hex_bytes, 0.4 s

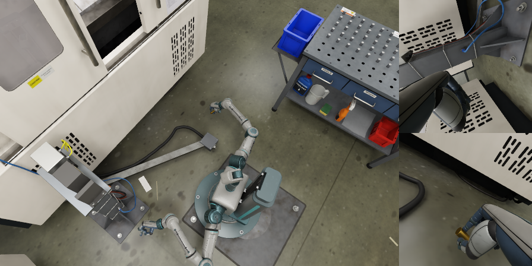R 198 1945 1142, -11 98 -17, -76 3 64, 0, tips 15 33 121, 16 61 122, 7 33 70, -8 29 64, -17 31 57. L -293 1694 94, -56 37 -74, 80 0 -60, 0, tips 21 -45 80, 18 -50 119, 6 -37 89, -9 -31 78, -20 -32 71. Camera 2066, 4 90 43, 100 -4 0

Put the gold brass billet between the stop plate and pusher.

B1E8A97DC830B3F7BFFFF800800800800800800800800800800800800800800800800800800800800800FFF800800800800800800800800800800800800800800800
